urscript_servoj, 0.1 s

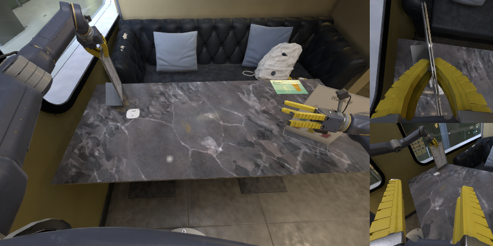R joints 20 56 -21 97 -59 70 -74, 550 -295 293, 24 97 -7, 87 -25 -43, 110. L joints 77 37 -55 41 -142 84 -3, 857 534 291, 47 3 -88, 36 -92 16, 0. Camera 96 10 729, 63 8 -77, 13 -99 0
servoj([0.3472, 0.9756, -0.3598, 1.6881, -1.0311, 1.2248, -1.3002]) # right
rq_move(0) # right
servoj([1.3490, 0.6505, -0.9660, 0.7088, -2.4854, 1.4610, -0.0444]) # left
rq_move(255) # left

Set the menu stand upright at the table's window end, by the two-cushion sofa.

servoj([0.3462, 0.9759, -0.3590, 1.6882, -1.0302, 1.2254, -1.3012]) # right
servoj([1.3538, 0.6419, -0.9689, 0.6627, -2.4769, 1.4390, -0.0448]) # left
